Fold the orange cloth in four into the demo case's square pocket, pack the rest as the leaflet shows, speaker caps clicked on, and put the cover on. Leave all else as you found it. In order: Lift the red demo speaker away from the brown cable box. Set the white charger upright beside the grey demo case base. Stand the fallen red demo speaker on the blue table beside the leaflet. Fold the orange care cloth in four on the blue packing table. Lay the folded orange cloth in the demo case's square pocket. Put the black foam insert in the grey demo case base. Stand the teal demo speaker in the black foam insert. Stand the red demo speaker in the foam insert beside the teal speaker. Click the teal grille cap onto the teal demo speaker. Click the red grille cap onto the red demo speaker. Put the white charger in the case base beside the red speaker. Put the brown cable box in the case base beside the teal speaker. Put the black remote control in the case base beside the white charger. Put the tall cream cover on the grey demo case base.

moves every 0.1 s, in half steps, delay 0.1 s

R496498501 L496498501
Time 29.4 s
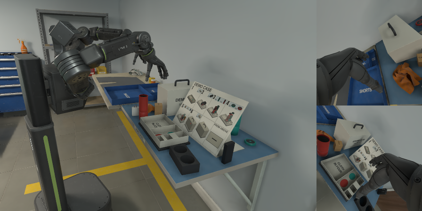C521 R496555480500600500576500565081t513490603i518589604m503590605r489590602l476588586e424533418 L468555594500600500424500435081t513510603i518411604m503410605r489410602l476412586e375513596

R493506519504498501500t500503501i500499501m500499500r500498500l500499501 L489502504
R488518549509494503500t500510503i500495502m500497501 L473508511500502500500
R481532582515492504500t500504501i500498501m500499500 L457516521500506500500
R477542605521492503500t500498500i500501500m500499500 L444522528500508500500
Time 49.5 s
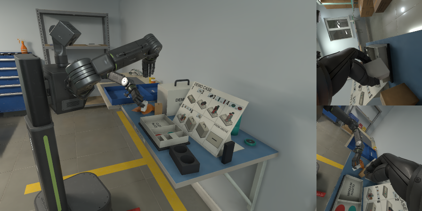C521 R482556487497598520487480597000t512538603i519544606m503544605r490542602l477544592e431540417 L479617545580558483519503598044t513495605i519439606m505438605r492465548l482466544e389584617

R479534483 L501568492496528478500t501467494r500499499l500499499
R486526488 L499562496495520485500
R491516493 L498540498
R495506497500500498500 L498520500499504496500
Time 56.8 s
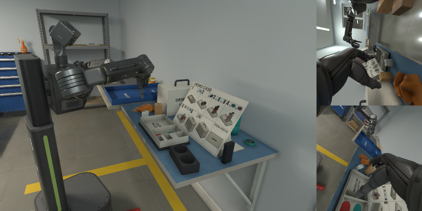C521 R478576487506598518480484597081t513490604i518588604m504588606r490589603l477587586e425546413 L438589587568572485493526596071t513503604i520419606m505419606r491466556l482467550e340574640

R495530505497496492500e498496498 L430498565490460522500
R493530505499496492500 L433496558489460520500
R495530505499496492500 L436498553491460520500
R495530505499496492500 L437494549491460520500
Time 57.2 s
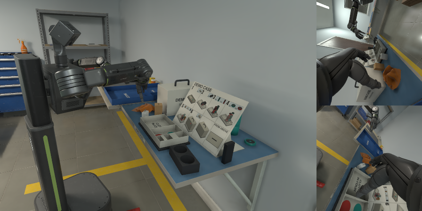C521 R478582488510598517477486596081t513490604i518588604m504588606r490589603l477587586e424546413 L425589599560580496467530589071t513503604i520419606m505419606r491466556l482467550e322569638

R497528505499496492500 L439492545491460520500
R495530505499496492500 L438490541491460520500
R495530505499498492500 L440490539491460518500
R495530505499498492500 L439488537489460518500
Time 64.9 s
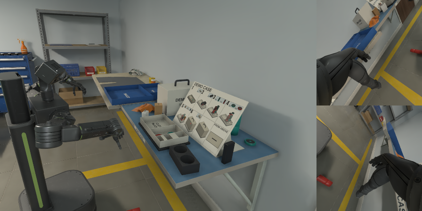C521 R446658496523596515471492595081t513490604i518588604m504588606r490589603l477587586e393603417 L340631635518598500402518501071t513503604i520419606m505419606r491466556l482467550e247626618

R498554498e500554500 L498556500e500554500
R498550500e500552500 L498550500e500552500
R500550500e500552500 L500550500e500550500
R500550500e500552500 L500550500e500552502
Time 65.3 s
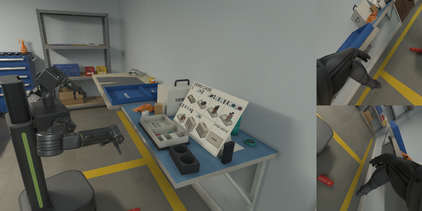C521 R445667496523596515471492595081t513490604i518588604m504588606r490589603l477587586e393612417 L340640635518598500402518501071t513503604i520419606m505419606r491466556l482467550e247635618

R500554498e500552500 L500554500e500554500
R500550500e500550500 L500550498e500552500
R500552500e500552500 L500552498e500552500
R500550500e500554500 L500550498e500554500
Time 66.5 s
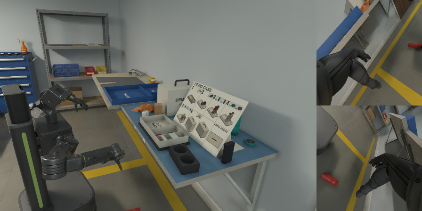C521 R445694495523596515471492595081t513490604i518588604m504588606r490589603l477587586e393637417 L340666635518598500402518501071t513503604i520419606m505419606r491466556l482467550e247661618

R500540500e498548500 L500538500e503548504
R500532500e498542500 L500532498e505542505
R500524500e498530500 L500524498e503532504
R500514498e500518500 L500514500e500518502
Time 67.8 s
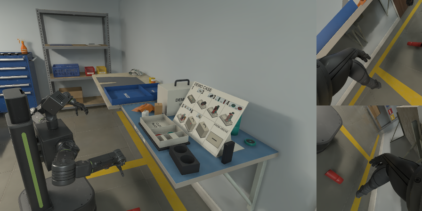C521 R448712501522597504470502595081t513490604i518588604m504588606r490589603l477587586e408649423 L340674635518598500402518501071t513503604i520419606m505419606r491466556l482467550e247671619

R513622563475498498500
R506624560481498497500
R501626555489498496500
R496628549497500492500
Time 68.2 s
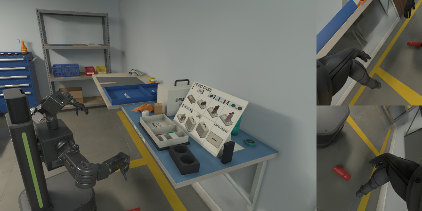C521 R450734511522597490469517594081t513490604i518588604m504588606r490589603l477587586e425666431 L340674635518598500402518501071t513503604i520419606m505419606r491466556l482467550e247671619

R493630544504500485500
R490632538509500480500
R485632531514498477500
R484634523518498477500
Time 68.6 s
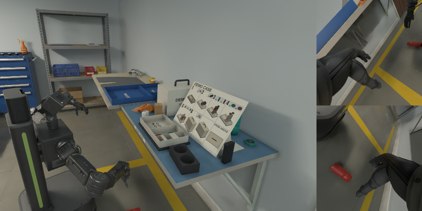C521 R449756519529595492470517594081t513490604i518588604m504588606r490589603l477587586e429683436 L340674635518598500402518501071t513503604i520419606m505419606r491466556l482467550e247671619

R481634517522496474500
R479636510524496472500
R476638504526494471500
R475638496526494471500
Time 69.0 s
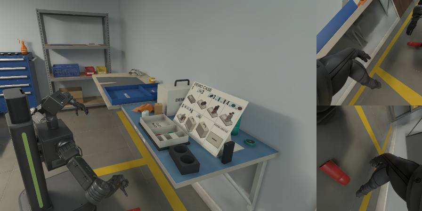C521 R447779523543590504471510595081t513490604i518588604m504588606r490589603l477587586e425698439 L340674635518598500402518501071t513503604i520419606m505419606r491466556l482467550e247671619

R476638488524494472500
R479634481520494472500
R482628479514496473500
R487608484509498482500
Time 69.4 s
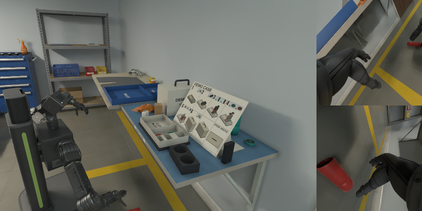C521 R444802522556581519468501595081t513490604i518588604m504588606r490589603l477587586e407719440 L340674635518598500402518501071t513503604i520419606m505419606r491466556l482467550e247671619

R492586491
R497552496
R500526500500500498500
hold
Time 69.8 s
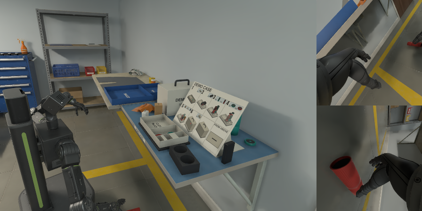C521 R443816520560577521467499594081t513490604i518588604m504588606r490589603l477587586e401728445 L340674635518598500402518501071t513503604i520419606m505419606r491466556l482467550e247671619

R500500500
hold
R500502498
R500522500
R500546500
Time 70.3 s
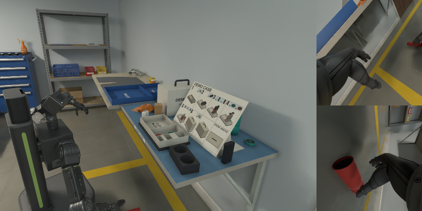C521 R443817520561576521467500594081t513490604i518588604m504588606r490589603l477587586e400728446 L340674635518598500402518501071t513503604i520419606m505419606r491466556l482467550e247671619

R500562500
R500568498498500500500
R500566500
R500560500
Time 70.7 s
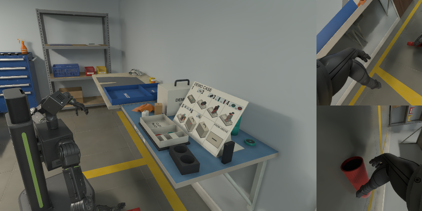C521 R443826520561576521467500594081t513490604i518588604m504588606r490589603l477587586e399733452 L340674635518598500402518501071t513503604i520419606m505419606r491466556l482467550e247671619

R500540500
hold
hold
hold
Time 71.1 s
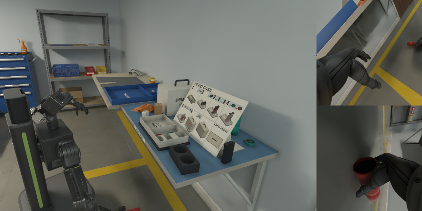C521 R443834520561577521467500594081t513490604i518588604m504588606r490589603l477587586e398737460 L340674635518598500402518501071t513503604i520419606m505419606r491466556l482467550e247671619

hold
Rt500505501i500493501m500496500r500496500l500497502
hold
Rt500505501i500494501m500496500r500496500l500496502
Ri500495500m500496500r500496500l500496502
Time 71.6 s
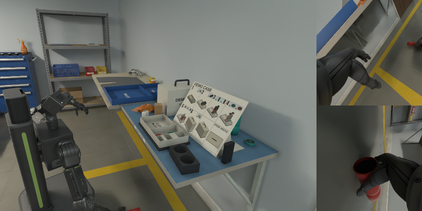C521 R443834520561577521467501594077t512494604i518582605m504585606r490585603l477584588e398737460 L340674635518598500402518501071t513503604i520419606m505419606r491466556l482467550e247671619

Rm500496500
Ri500497500m500496500r500496500l500498501
Ri500496500m500496500r500496500l500496501
Rt500501500i500496500m500495500l500496502
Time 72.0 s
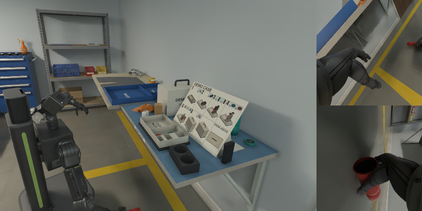C521 R443834520561577521467501594069t513497605i518577606m504580606r490581603l477580590e398737460 L340674635518598500402518501071t513503604i520419606m505419606r491466556l482467550e247671619

Rt500502499m500495500r500496500
Ri500496500m500495500r500496500l500493501
Rt500503500i500496500m500495500r500496500l501493501
Rt500504500i500496500m500495500r500496500l500494500
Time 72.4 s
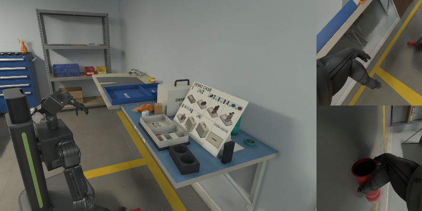C521 R443834520561577521467501594061t513499605i518571606m504573606r490575603l477571592e398737460 L340674635518598500402518501071t513503604i520419606m505419606r491466556l482467550e247671619

Rt500504500i500496500m500495500r500496500l500495500
Rt500504500i500501500m500495500r500496500l500495500
Rt500508500i500496499m500498499r500493500l500498500
Rt501528498i500486498m500493498
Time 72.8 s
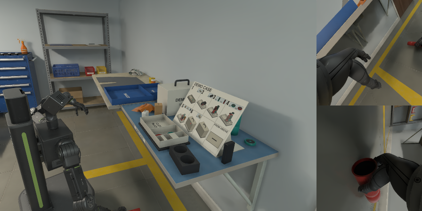C521 R443834520561577521467501594056t513502605i518570605m504570606r490570603l477566592e398737460 L340674635518598500402518501071t513503604i520419606m505419606r491466556l482467550e247671619

Rt503545490i499477495m500488497l500501500
Rt503549487i499475495m500486497r500493499
Rt503549485i499473494m500483497l500499500
Ri499472493m500483496l500498500
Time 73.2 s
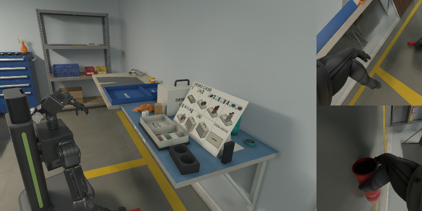C521 R443834520561577521467501594053t514505605i518569605m503570605r489568602l477567592e398737460 L340674635518598500402518501071t513503604i520419606m505419606r491466556l482467550e247671619

Rr500493499
hold
hold
hold
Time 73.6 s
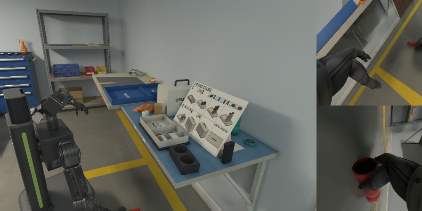C521 R443834520561577521467501594052t514505605i517569605m503570605r489568602l477565592e398737460 L340674635518598500402518501071t513503604i520419606m505419606r491466556l482467550e247671619

hold
Rt501548484r501493499
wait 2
R500472500500502502500
R502444502499504506500t500548485
R510422509496510515500 L498498498
R517416517494518525500
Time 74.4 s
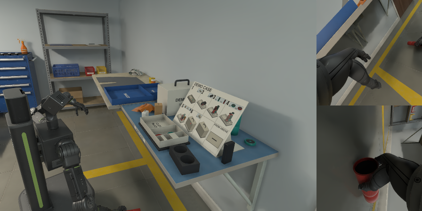C521 R443830520560577520468500595052t514505605i517569605m503570605r489567602l477565592e399735456 L340674635518598500402518501071t513503604i520419606m505419606r491466556l482467550e247671619

R528408524493522532500
R533404525494524536500t499548485r501493499
R536396522494524537500
R536392520494524537500e601400495
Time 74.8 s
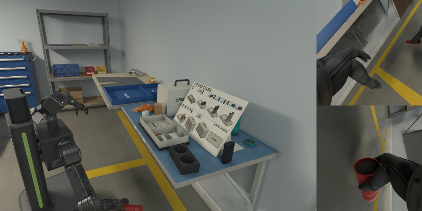C521 R447813524546589509481500598052t514505605i517569605m503570605r489567602l477565592e417719449 L340674635518598500402518501071t513503604i520419606m505419606r491466556l482467550e247671619

R537386514496524537500e589396497
R534382508498524537500
R531380503500526538500t499548485m502483496
R528378499500526538500
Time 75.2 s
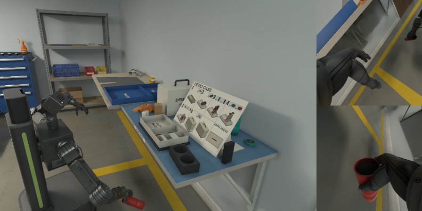C521 R452794526525597500495501600052t513505605i517569605m503570605r489567602l477565592e431701448 L340674635518598500402518501071t513503604i520419606m505419606r491466556l482467550e247671619

R526378496502526536500
R523378492504526536500
R520380486506528535500
R515382483508528535500
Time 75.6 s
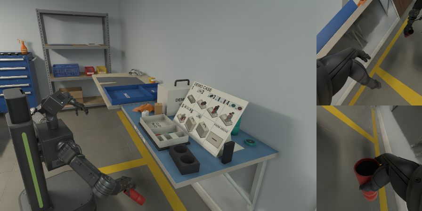C521 R455774525503600498511501599052t511505605i517569605m504571605r489568602l477565592e434687444 L340674635518598500402518501071t513503604i520419606m505419606r491466556l482467550e247671619

R512382478510528533500
R509384472510528533500
R508386466512528533500
R506388463514528532500
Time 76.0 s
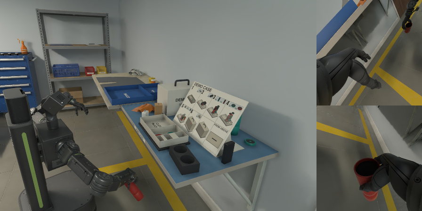C521 R456757522485599503526501597052t510505605i517569605m504571606r489568602l477565592e431679438 L340674635518598500402518501071t513503604i520419606m505419606r491466556l482467550e247671619

R501390457515528530500
R498392454515530530500
R495394448517530530500t503548485r501492499
R493396444517530530500
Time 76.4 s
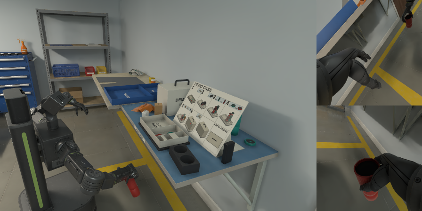C521 R455736514466593516544501590052t510505605i517569605m504571606r489569602l477565592e421666428 L340674635518598500402518501071t513503604i520419606m505419606r491466556l482467550e247671619

R488398441519530527500e426452456
R485400438521530527500t504548485m500482495
R483402434523532527500
R482402430522530525500
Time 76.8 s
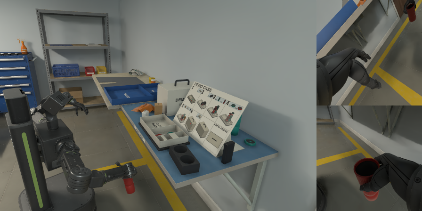C521 R453721505456585530557501582052t510505605i517569605m504571606r490569602l477565592e412660422 L340674635518598500402518501071t513503604i520419606m505419606r491466556l482467550e247671619

R481402426524530524500e401486464
R481404426524530522500e403512468
R485416438521526519500t505548485e414530472
R492430451519520515500e436532480
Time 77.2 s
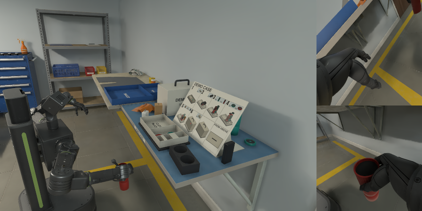C521 R449702492451570551572500569052t510505605i517569605m503571605r489569602l477565592e391658414 L340674635518598500402518501071t513503604i520419606m505419606r491466556l482467550e247671619

R497456470e464522490
R502476486
hold
R502496500
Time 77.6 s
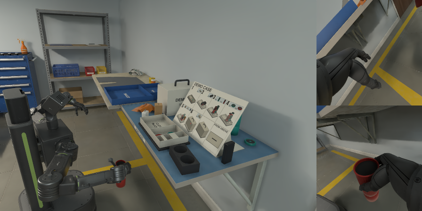C521 R448695488451564559577500564052t511505605i517569605m503570605r490568602l477565592e387661413 L340674635518598500402518501071t513503604i520419606m505419606r491466556l482467550e247671619

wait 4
R502498500
hold
hold
hold
